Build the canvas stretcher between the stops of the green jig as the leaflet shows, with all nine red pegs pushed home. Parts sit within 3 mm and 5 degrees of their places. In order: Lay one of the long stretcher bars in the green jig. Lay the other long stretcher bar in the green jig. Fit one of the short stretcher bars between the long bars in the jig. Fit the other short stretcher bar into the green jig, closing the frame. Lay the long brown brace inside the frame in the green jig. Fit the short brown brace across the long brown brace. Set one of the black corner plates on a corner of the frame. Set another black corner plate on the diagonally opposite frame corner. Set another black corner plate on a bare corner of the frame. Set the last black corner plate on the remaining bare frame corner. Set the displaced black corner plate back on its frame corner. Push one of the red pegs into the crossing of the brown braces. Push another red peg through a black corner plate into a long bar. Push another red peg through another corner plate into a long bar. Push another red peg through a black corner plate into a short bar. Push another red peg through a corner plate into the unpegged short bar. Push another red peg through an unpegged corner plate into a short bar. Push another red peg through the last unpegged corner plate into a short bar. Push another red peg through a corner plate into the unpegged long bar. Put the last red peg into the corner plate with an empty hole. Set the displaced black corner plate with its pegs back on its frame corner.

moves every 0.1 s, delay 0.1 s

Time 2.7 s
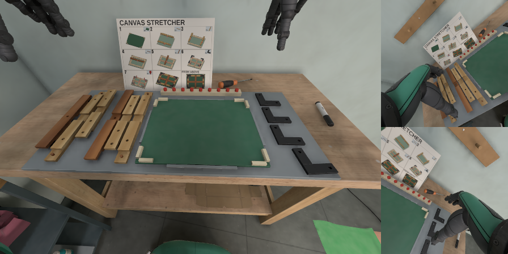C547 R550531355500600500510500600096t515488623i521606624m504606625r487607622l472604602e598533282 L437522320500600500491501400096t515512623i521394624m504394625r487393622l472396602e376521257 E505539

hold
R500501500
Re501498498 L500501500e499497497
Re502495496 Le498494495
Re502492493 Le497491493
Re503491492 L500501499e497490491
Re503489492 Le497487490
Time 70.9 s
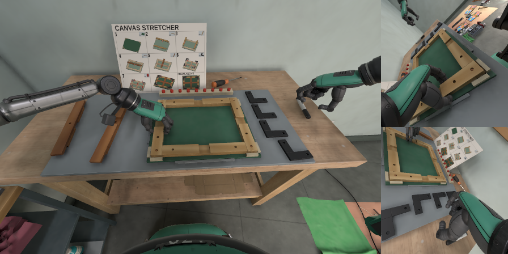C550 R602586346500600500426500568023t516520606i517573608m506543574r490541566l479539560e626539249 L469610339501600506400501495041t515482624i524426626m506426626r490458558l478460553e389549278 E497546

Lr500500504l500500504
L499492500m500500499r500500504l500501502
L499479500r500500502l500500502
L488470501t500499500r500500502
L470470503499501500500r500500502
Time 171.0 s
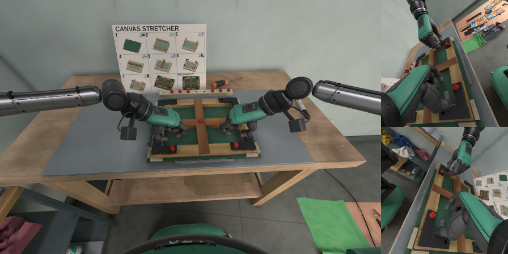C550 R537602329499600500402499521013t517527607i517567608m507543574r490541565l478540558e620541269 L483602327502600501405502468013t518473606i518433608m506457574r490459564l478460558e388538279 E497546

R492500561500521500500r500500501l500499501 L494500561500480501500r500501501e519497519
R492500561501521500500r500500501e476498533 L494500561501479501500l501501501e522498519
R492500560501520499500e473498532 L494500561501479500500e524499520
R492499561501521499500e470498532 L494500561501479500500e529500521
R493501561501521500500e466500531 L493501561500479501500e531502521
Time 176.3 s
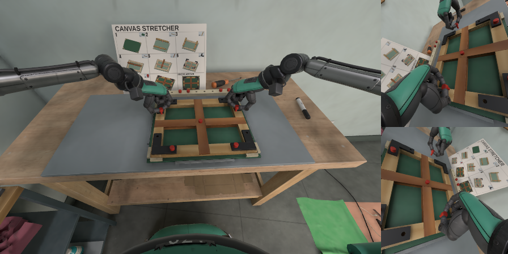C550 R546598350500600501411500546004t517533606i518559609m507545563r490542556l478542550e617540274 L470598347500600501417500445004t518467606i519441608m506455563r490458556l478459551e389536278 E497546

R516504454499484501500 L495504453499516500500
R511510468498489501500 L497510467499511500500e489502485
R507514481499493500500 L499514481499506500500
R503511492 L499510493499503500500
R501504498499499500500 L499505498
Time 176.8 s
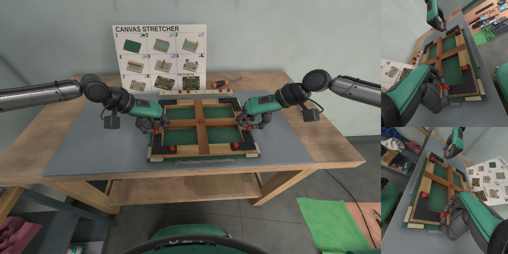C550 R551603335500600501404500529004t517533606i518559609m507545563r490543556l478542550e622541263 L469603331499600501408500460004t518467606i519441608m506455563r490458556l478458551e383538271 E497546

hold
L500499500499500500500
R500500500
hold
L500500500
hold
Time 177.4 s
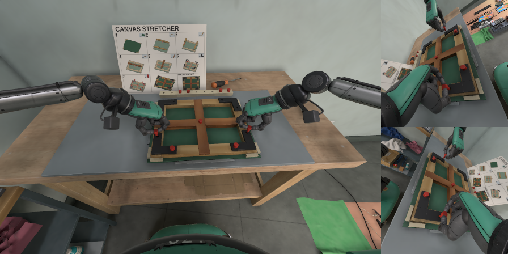C550 R551603335500600500404500529004t517533606i518559609m507545563r490543556l478542550e622541263 L469603331500600500408499461004t518467606i519441608m506455563r490458556l478458551e383538272 E497546

hold
R500500500 L500501500501500499500
R500501500500500502500 L501503500503500498500
R500503500 L501504500504500498500
R500503500i503488492r500501500 L500504499
R500504500 L500504499
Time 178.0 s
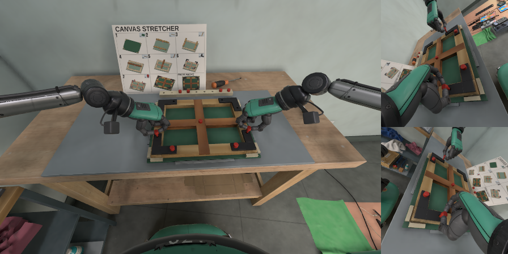C550 R551604335498600500404498529004t517533606i518559609m507545563r490543556l478542550e622542263 L469605332502600504408503461004t518467606i519441608m506455563r490458556l478458551e382539270 E497546

R500505500 L500504500
R500505500 L500505501
R500500500t502509496i499488493 L500500500
hold
hold
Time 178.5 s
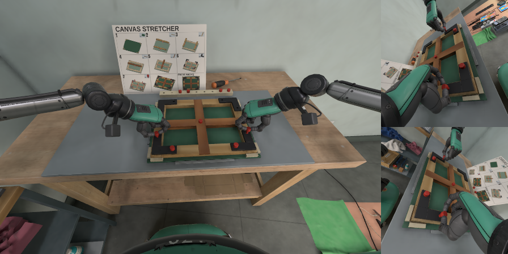C550 R551605336498600500404498529004t517533606i520559608m507545563r490543556l478542550e622542264 L469606332502600504408503461004t518467606i519441608m506455563r490458556l478458551e383540270 E497546

L500499500
hold
hold
hold
R500498499502500500500 L500501500
R500496499503500500500 L500504501499500501500
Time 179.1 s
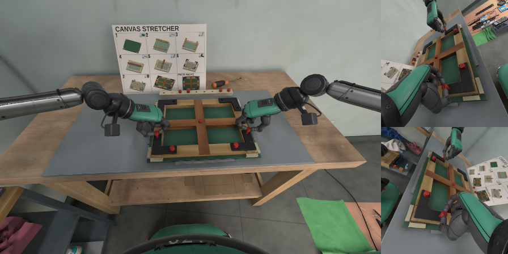C550 R551605336498600500404498529004t518533606i519559608m507545563r490543556l478542550e622542264 L469605332502600504408503461004t518467606i519441608m506455563r490458556l478458551e382540270 E497546

R500496500504501500500 L500506501
L500506500
R500500500 L500505500
R500501500 L500504500
R500502500 L500503500
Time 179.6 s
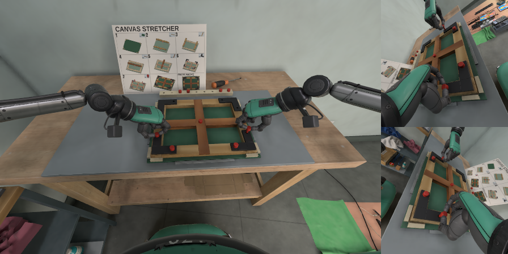C550 R551604336498600505404497529004t518533606i519559608m507545563r490543556l478542550e623541262 L469608332501600503408502461004t518467606i519441608m506455563r490458556l478458551e383541271 E497546

R500504500
R500505500
R500505500
R500505500
R500505500
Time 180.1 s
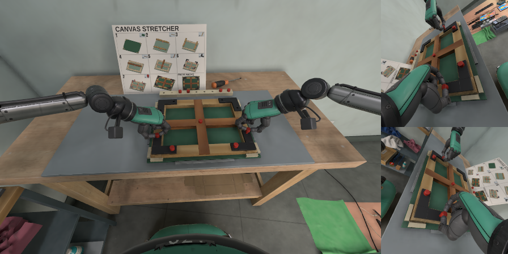C550 R551606336498600504404497529004t518533606i519559608m507545563r490543556l478542550e622542262 L469609332501600503408502461004t518467606i519441608m506455563r490458556l478458551e383541271 E497546

R500505500
R500504500
R500503500
hold
hold
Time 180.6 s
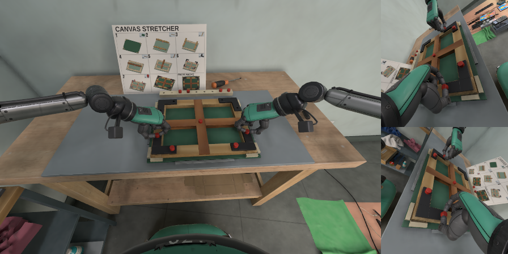C550 R551609336498600504404497529004t518533606i519559608m507545563r490543556l478542550e622543262 L469609332501600503408502461004t518467606i519441608m506455563r490458556l478458551e383541271 E497546

R500500499 Lt502491496r500499500
Rt501504498i501494497 Lt501496498i501506497
Rt500499500i500499500 Lt499500500i500500501r500501500
R500500500i500501500 Lt500501500i500499500r500501500
Rt500498500i500502500 Lt500502500i500498500
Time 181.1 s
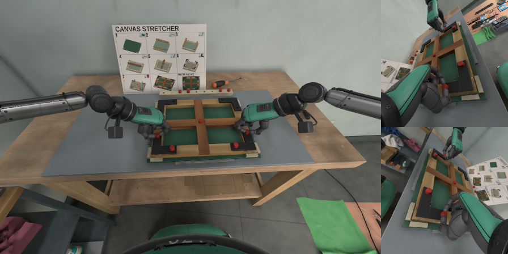C550 R551609336498600505404497529004t518533606i519559608m507545563r490543556l478542550e622543262 L469609332501600503408502461004t518467606i519441609m506455563r490458556l478458551e383541271 E497546

Rt500498500i500503500 Lt500503500i500498499
Rt500496501i500503500 Lt500504501i500497500
Rt500494500i499506499m500499505r500500503l500499501 Lt499506501i499494500m500501505r500502502l500500503
Rt500497499m500499506r500498506l501498505 Lt499503500m500501506r500501506l500501503
Rt500499499m500500506r500499504l500498504 Li499497499m500500506l501502506
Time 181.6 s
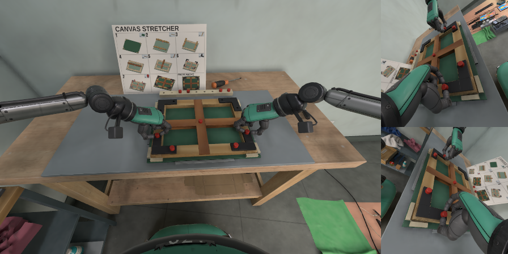C550 R551609336498600504404497529012t518528607i519564608m507545563r490543556l478542551e622543262 L469609332501600503408502461012t518472607i519436608m506455564r490459557l478459551e383541271 E497546

Ri499501500m499500506r500498505l501498506 Lm500500506r500500504l500501503
R500496500m499500505r500499504l500499504 L500496500m500501505r500500502l501502503
R500491500m500499504r500498503l500500504 L500491500m500501504r500500502l500501503
R498485508500502500500r500500502l500500502 L502485508500497500500r500500502
R496481521500507500500r500500502 L505481521499493500500m500500501r500500502
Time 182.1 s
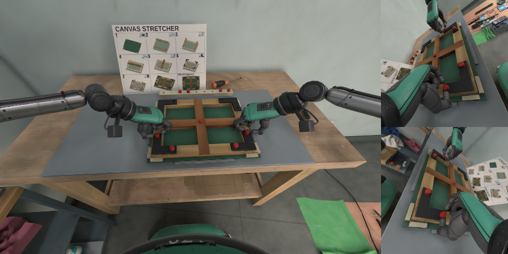C550 R551606336498600505404497529014t518527606i517567608m506544573r490540564l478539559e622542263 L469606332501600503408502460014t517473607i518433607m506456573r490460564l479461558e383540272 E497546

R493484537499512500500m500500501 L509485538499488500500r500500502l500500501
R490493551499517500500 L512493553499483500500e525494530
R488499559499519500500 L514499560500480500500e532495534
R488500561499520500500 L515500562500480500500e535497533
R488500560499521500500e470499539 L515500561500480500500e540499532
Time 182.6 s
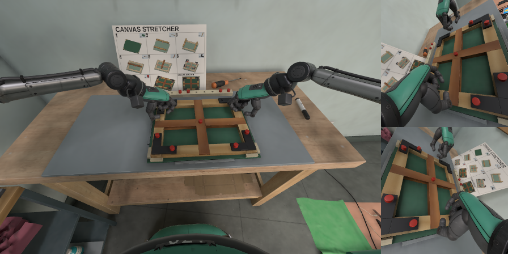C550 R547601359499600503416498554014t518527606i517567608m506543574r490541566l478539559e612543280 L475602356501600501422501437014t517473607i518433607m506456574r490460566l478461559e397538287 E497546

R488500560500521499500e466497538 L514500561501480501500e544501530
R488498560501520499500e461497536 L514499561501480501500e549502528
R488501559500520500500e456500535 L515501560501480500500e555505525
R490502555500518500500 L514502556501481500500e558507521
R491506547500516499500 L512507549501483501500e561512515
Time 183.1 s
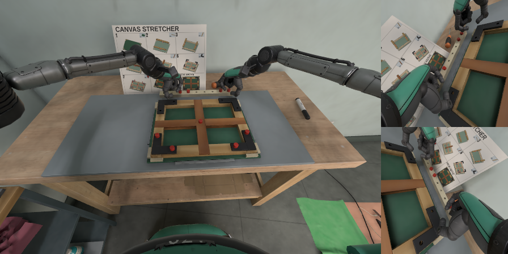C550 R540601391499600500440499580014t518527606i517567608m506543574r490541566l478539559e591543299 L482602388500600500450500414014t517473607i518433608m506456574r490460566l478461559e425540301 E497546

R493511534501512499500 L508512535501488501500e553515509
R496515519501507499500 L504516519502494501500
R499514507501503499500 L501515508502497500500
R500507502 L500508502
hold
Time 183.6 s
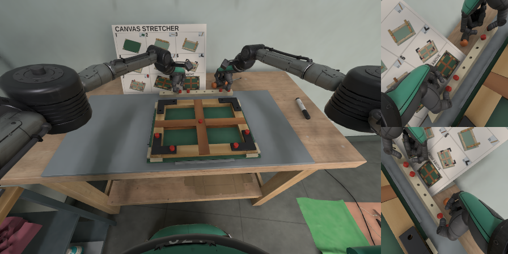C550 R538607403500600500453500588014t518527606i517567608m506543574r490541566l478539559e578546304 L485608401500600500463500407014t517473607i518433608m506456574r490460566l478461559e441545303 E497546

hold
hold
hold
hold
R500503500500500501500 L500503500
R500507500 L500506500
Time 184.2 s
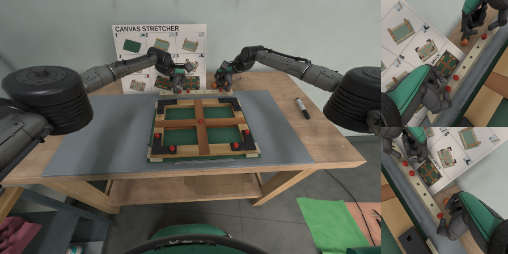C550 R538608403500600501453500588014t518527606i517567608m506543574r490541566l478539559e579546304 L485609401500600501463501407014t517473607i518433608m506456574r490460566l478461559e441546303 E497546

R499509499 L501508500
R499509500 L500507500
R500508500 L500506500
R500506499 L500506500
R500503499
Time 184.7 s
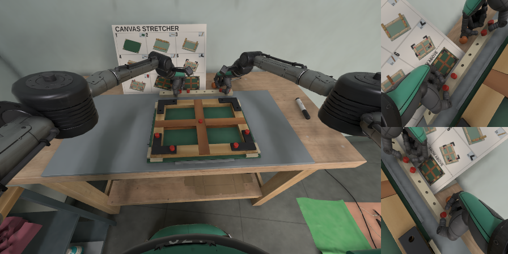C550 R538612403500600500453499588014t518527606i517567608m506543574r490541566l478539559e578549304 L485613401500600501463501407014t517473607i518433608m506456574r490460566l478461559e443548303 E497546

hold
R500500500 L500499500500500501500
hold
hold
Rt500503500i500497500 Lt501497500i500502500
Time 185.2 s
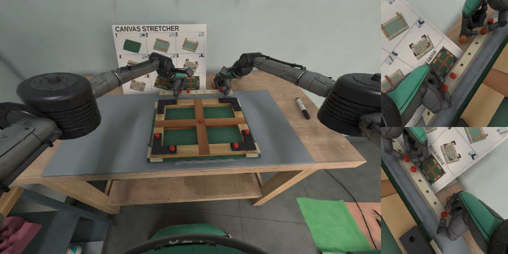C550 R538612403500600500453499588014t518527606i517567608m506543574r490541566l478539559e577549304 L485613401499600501463500407014t517473607i518433608m506456574r490460566l478461559e443548303 E497546

Rt500505500i501495500 Lt500495500i500505501
hold
Ri501495500 Lt500497500i500505500
Ri500495500 Lt500498500i500506500
Rt500501500i500495500 Li501506500
Rt500498500i500499500 Lt500502499i500501499
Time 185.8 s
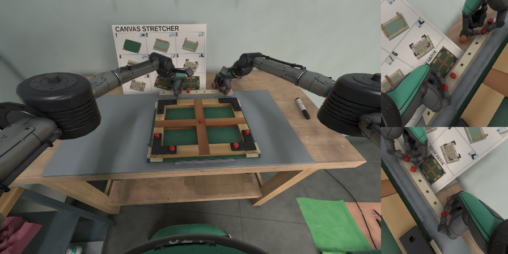C550 R538612403500600500453499588005t518532606i518560608m506543574r490541566l478539559e577549304 L485613401499600501463500407005t517468607i518440609m506456574r490460566l478461559e443548303 E497546

Rt500503498i501497498m500500499r500500499 Lt501497498i501503497m500500499r500500499l501499499
Rt501507496i502493495m500500497r500500497l501500497 Lt501492496i501507495m500500497r500500497l501499498
Rt501510496i502491495 Lt501489495i502509495l501499497
R500498499m500500497r500500497 L500498499t501491496m500500497r500500497
R500490499t500510496i501489495m500500497r500500497l501501497 L500490499t501490495i502511494m500500497r500500497l500500498
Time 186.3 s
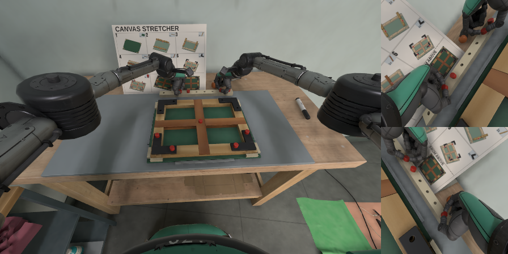C550 R538612403500600500453499588004t518533605i519559608m506543572r490540564l479539557e577549304 L485613401499600501463500407004t518467606i518441608m506456572r490460564l479460557e443548302 E497546

R500481499m500500497 L499481499m500500497l500500498
R502471494m500500497r500500497 L497470494m500500497r500500497l500500498
R505467488t501510495i502488493m500500497r500500497l500500498 L493466486m500500497l500499498e466474499
R510475474 L486475472m500500497r500500497l500499498
R514487460m500500497r500501497l500500498e546485476 L479488458
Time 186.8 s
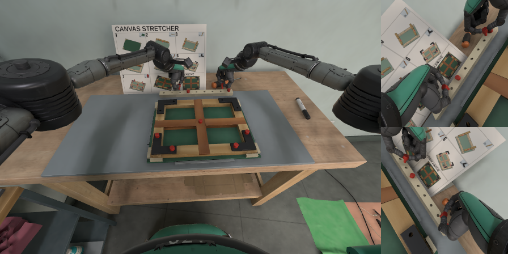C550 R539600400500600501453499588003t517533606i518559608m506544567r491540559l479540553e588542301 L483600397499600501463501407003t518467606i518441608m507456566r491460559l479460554e428538302 E497546

R517494452e548487470 L474496450m500500497r499499498l500499498
R518498449 L473498447
R517501452m500501498r499501499l500501499 L475501450498501500500
R515504459 L479503456m500499499r500499499
R510508471 L484508468e475498482
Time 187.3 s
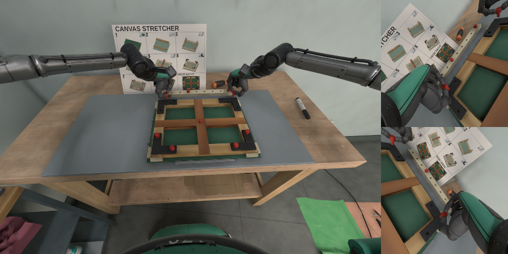C550 R548598376500600502453498588004t517533606i518559608m507544564r490542557l479540551e610538284 L471598372499600501463501407003t518467606i518441608m507456563r490459557l478458552e401532290 E497546

R506514482r500502499l500501500 L490514481e486501489
R503512492 L495512491499500500500r500498499l500500499e495501496
Le498503499
hold
hold
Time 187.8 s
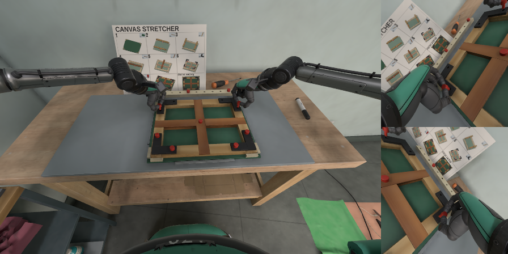C550 R550603369500600501453499588004t517533606i518559608m506545563r490543556l478542551e612540280 L467603364499600500463500407004t518467606i518441608m507455563r490457556l478458551e397532286 E497546

L500499500
hold
hold
hold
R500500499501500499500 L500501500501500499500
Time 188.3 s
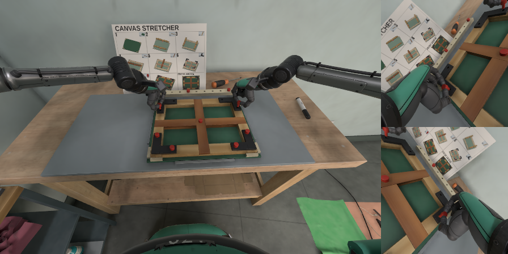C550 R550602369500600501453499588004t517533606i518559608m506545563r490543556l478542551e612539280 L467603364499600500463500407004t518467606i518441608m507455563r490457556l478458551e397532286 E497546

R499501499503500499500 L499502500503500499500
R499502500503500499500 L499503499
R500503500 L500503499
R500504499 L500504500
R500505499 L500504501
